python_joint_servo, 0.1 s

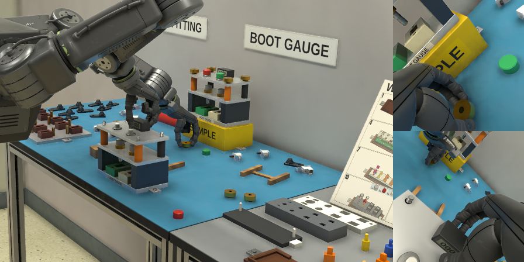R joints 124 24 -120 133 66 -67 109, 410 -39 141, -3 -2 -100, 100 9 -4, 36, tips 13 15 105, 20 64 105, 5 63 105, -8 34 51, -18 34 46. L joints 96 24 -124 78 61 -43 77, 654 128 14, 0 -1 -100, -100 -2 0, 24, tips 13 -19 105, 20 -56 105, 5 -56 106, -9 -33 55, -18 -33 50. Torso joints 652. Base. Camera -338 -1383 549, 54 80 -27, 83 -55 4
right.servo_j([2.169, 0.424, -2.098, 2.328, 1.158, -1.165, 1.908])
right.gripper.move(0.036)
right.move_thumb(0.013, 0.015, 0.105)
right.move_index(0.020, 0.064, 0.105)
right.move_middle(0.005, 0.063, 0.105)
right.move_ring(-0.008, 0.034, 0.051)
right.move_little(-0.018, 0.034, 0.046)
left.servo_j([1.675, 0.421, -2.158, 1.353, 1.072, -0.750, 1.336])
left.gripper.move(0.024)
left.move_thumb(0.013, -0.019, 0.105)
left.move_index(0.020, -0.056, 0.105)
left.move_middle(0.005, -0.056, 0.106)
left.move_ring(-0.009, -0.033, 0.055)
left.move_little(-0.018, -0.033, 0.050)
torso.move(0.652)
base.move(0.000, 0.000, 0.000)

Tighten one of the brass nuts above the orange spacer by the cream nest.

right.servo_j([2.221, 0.464, -2.069, 2.323, 1.238, -1.164, 1.834])
right.move_thumb(0.013, 0.014, 0.105)
right.move_ring(-0.008, 0.033, 0.054)
right.move_little(-0.017, 0.032, 0.048)
left.servo_j([1.675, 0.421, -2.158, 1.354, 1.072, -0.751, 1.337])
left.gripper.move(0.010)
left.move_thumb(0.013, -0.023, 0.104)
left.move_index(0.020, -0.053, 0.105)
left.move_middle(0.005, -0.054, 0.105)
left.move_ring(-0.009, -0.033, 0.054)
left.move_little(-0.018, -0.033, 0.049)
